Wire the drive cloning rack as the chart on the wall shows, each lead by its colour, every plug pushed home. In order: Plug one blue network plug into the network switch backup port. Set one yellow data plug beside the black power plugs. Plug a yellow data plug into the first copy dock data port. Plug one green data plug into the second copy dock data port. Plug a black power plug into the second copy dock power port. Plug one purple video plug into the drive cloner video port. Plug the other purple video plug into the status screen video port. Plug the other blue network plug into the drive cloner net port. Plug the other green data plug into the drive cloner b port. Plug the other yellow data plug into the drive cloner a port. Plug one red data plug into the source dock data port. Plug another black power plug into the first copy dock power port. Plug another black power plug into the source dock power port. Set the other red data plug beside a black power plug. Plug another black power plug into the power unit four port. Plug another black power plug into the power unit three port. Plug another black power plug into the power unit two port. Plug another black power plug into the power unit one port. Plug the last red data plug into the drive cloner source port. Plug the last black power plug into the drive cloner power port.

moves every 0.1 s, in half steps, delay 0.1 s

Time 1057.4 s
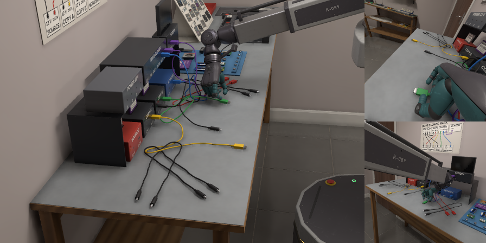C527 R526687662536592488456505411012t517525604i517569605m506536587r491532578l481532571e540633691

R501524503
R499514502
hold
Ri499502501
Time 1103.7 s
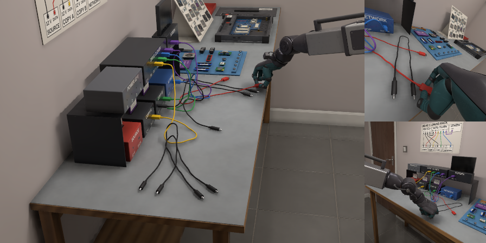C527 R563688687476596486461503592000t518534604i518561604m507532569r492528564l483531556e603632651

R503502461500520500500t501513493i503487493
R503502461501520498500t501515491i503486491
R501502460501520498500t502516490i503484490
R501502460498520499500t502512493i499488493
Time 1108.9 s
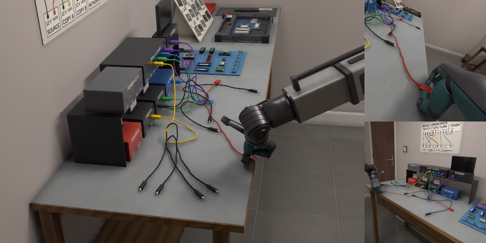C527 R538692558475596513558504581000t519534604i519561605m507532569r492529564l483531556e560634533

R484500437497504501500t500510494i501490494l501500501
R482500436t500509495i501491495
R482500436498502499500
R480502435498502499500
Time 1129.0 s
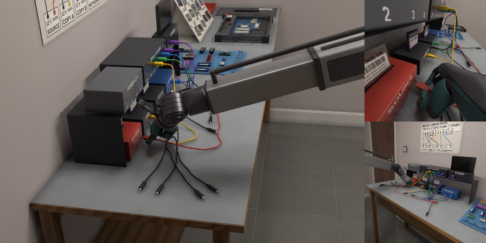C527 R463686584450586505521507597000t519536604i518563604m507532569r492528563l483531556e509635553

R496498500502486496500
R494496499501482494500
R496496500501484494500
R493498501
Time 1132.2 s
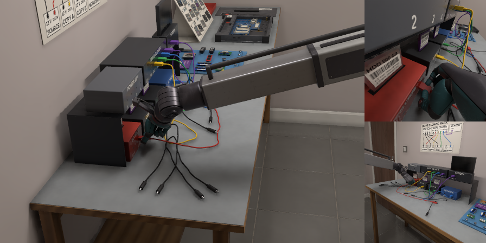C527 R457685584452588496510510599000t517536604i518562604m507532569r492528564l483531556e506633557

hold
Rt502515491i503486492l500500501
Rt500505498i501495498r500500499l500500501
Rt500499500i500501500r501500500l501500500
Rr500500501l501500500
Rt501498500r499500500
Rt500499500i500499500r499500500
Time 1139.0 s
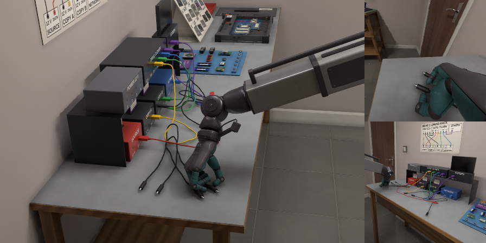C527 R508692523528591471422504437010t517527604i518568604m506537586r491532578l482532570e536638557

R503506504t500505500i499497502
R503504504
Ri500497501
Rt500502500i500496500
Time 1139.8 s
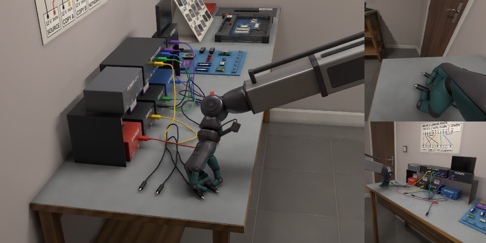C527 R508692523528591471422504437003t517533604i518566604m506537586r491532578l482532570e536638557

Rt500497500
hold
Ri500497501
hold
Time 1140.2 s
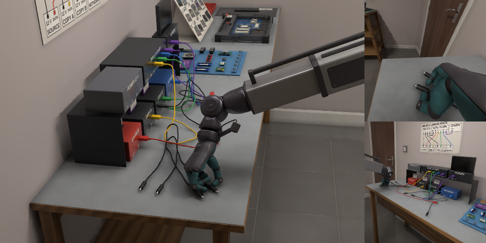C527 R507692523528591471422504437004t517531604i518565603m506537586r491532578l482532570e536638557

Rt500504499i500497500m500499500
R504508505t501511495i501490496m500498496r500499496l501500497
Rt502518491i503484492l501499496
Rt502518491i503484491m500498496r500499496l502499496
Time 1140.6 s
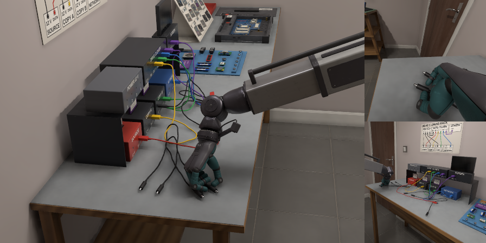C527 R508693523528591471422504437000t518534603i519562603m506536586r491531578l482532570e536638557

R501502503t502516492i503486492m500498496r500499496l501499496
Rt502517491m500498496r500499496l501500496
Ri502486492m500499496r500499496l501499496
R500502500t502517489m500499496r500499496l501500496
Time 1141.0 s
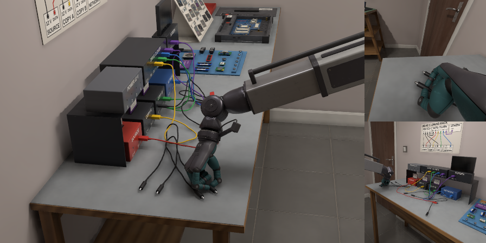C527 R508693524529591471422505438000t519538603i519558601m507533580r492530573l483531564e536638557

R500492500m500499496r500499496l501500496
R500476500498502499500t502517488m500499496r500499496
R501460503498508499500t501515489i502488493m500499496r500499496l500500497
R501450503500518500500t501511492i501492496m500499496r500500496
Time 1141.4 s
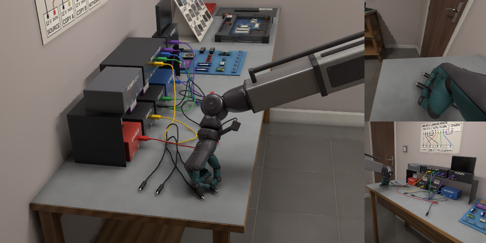C527 R508692523529591471422505438000t518539604i520558602m507532576r492529569l484531559e537637557

R501446503500526500500t500506494i500496498m500500496r500500496l500500498
R501448503500532500500t501507494i501495498r500500496
R500454509500538500500t501510493i501493496m500501498
R499462515500540500500t502512492i502490495
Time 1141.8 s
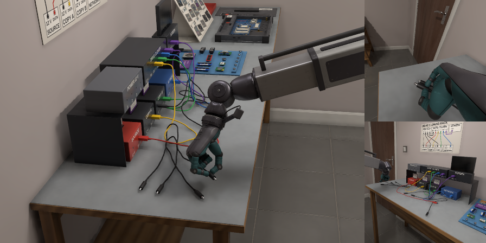C527 R508680523523591466412505452000t518538603i519559603m507532571r492529565l483531556e543627555

R494472528497540501500t502514490i502489493l500500501
R489484542497538501500t503515489i503487492
R487496550500538500500t502515490i502488493
R486500551500540500500t502515489i500488492
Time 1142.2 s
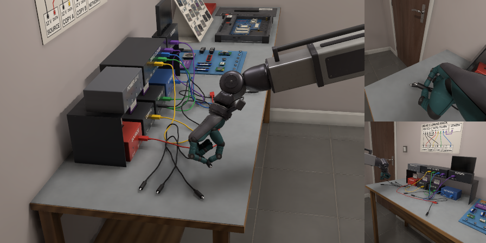C527 R506674529512591460402504480000t518538603i521558603m507532570r492528564l483531556e550622556

R487500554500540500500t503517487i503487491
R486500556500540500500
R487500554500540500500t502520485i502484489
R487500554502540501500i503484490
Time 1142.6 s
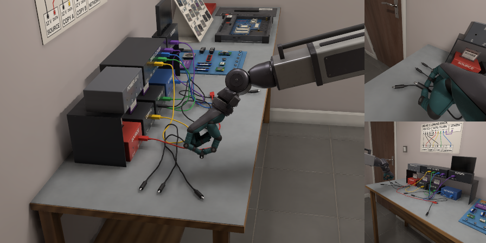C527 R503673538502591458400505505000t518538603i520558602m507532570r492528564l483531556e554622559

R485500553502538501500
R485500553500538500500
R487500554500540500500
R487500554502540501500
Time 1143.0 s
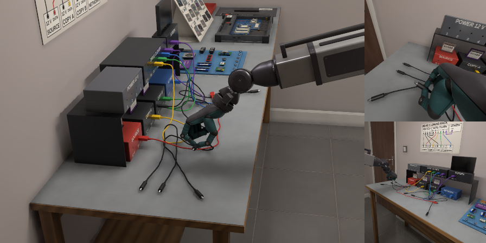C527 R500673549490590458405504532000t518539604i519558603m507532570r492528564l483531556e556622561

R485500553502540501500
R485500553500540500500
R485500553500540500500
R485500553502540501500
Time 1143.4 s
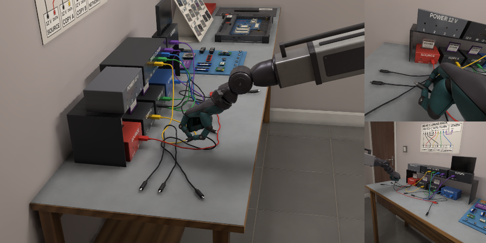C527 R496673561477590463421504561000t518539604i519558603m507532570r492528564l483531556e556622562

R485500553502540501500
R485502553500540500500
R485502553500542500500t503520483
R485500553500542500500
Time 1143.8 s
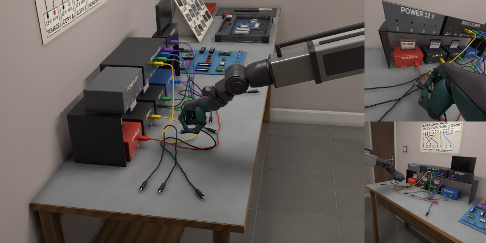C527 R492673572466590471441504581000t518539604i519558603m507532570r492528564l483531556e552622563

R485500553503540499500
R485502553503540499500
R485502553500540500500
R483500552500540500500
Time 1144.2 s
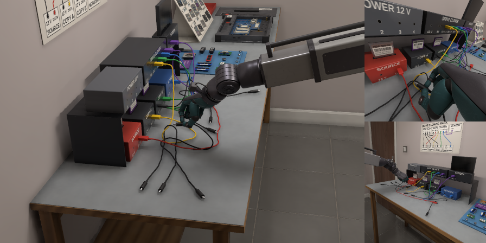C527 R489673582460589480464504593000t518539604i519558603m507532570r492528564l483531556e546622564

R483500552500540500500
R485500553500540500500
R485500553500540500500
R479506552500540500500
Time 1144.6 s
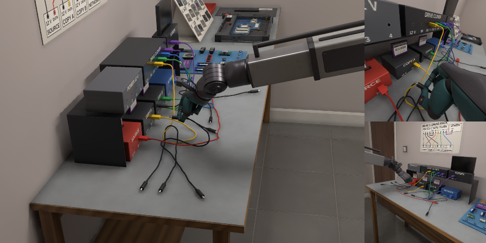C527 R486673595455589493495505600000t518539604i519558603m507532570r492528564l483531556e537622567

R464528546501532498500
R451548537503524499500
R445554522502514501500t503519485i503486491
R447546510t503519486i504484488
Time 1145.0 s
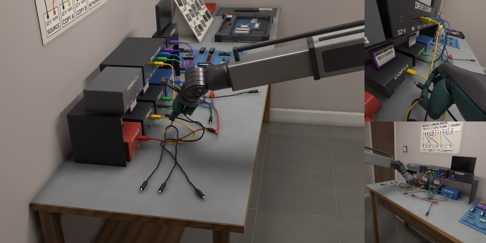C527 R478678604455589504519505598000t518539604i519558603m507532570r492528564l483531556e523627571

R456534501t503520485i504483487
R468520496t502517489i503486491m500500499
R481508497t501512492i502490494r500500498l501500500
Rt501510494i502492496
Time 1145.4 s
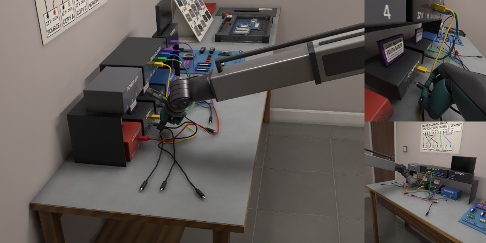C527 R469686605455589506521504598000t518539604i519558603m507532570r492528564l483531556e513634571

hold
Rl500500501
hold
hold
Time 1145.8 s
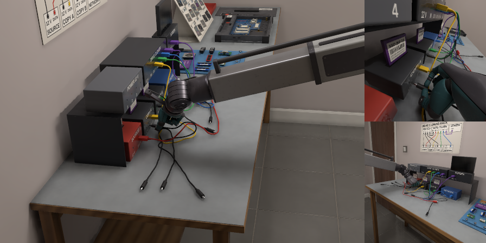C527 R468686605455589506521504598000t518539605i521558604m507532569r492528564l483531555e512635571

hold
R495500502498502495500
R490502501498502492500
R489502503498502495500
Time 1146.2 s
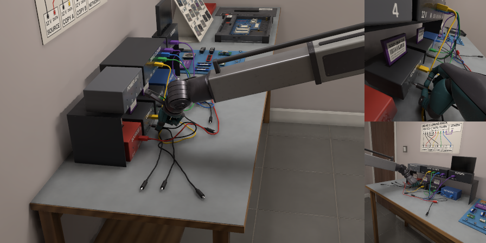C527 R468686605456589506522504597000t518539605i521558604m507532569r492528563l483531556e511634571

R491500504
R491500504
R491500504
Rt501511493i500491494m500500501
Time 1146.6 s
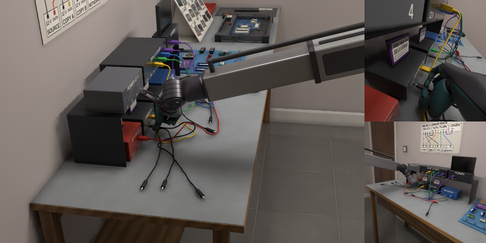C527 R466686605458591506523504597000t517539605i521558604m507532569r492528563l483531556e508634571

Rt502513492i500489493
Rt503515490i502487491
Rt503517488i501485489
Rt504518487i499485489
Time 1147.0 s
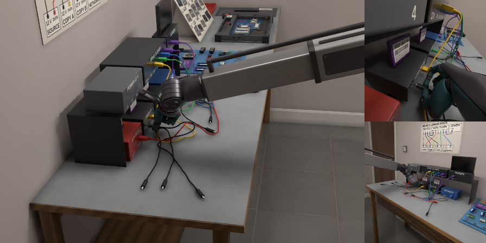C527 R465686605458591506523504597000t516539605i524557604m507532570r492528563l483531556e507634571

Rt504515490i502487492m500500499
Rt503511492i501491494
Rt503510493i502492495
Ri502492495
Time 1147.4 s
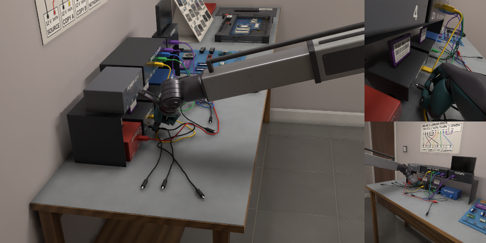C527 R465686605458591506523504597000t516538605i519558603m507532569r492528563l483531556e507634571

R499500502t503512492i502491495
R497496501t502513491i501489494
R497494501t502511493i500491495
R497496501t502513491i500489493
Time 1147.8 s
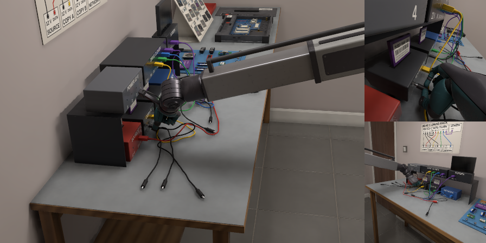C527 R465686605458591506523504597000t517539605i521557603m507532569r492528563l483531556e507634571

R497498501t503511493i502492495
R494500503502500505500t502511492i501491494
R489500503502500508500t502513491i500489493
R487502502501500510500t503515489i502487491
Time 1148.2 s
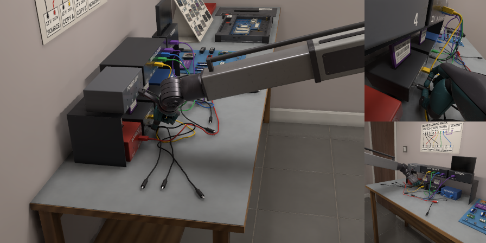C527 R465685605457590506523504597000t516538605i520558603m507532569r492528563l483531556e507634571

R488500501501500507500t503514491i502489493
R490498501500500504500t504515490i501488492
R490496501t504517488i501486491
R491498504t505519486i501485489
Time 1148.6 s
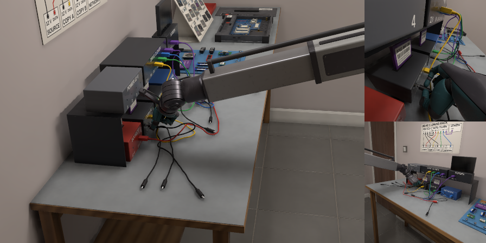C527 R463685605453588507523505597000t516539605i522557603m507532569r492528563l483531556e508634571

R493502505t505521484i502483488m500500501
R493506505
R492508502
hold
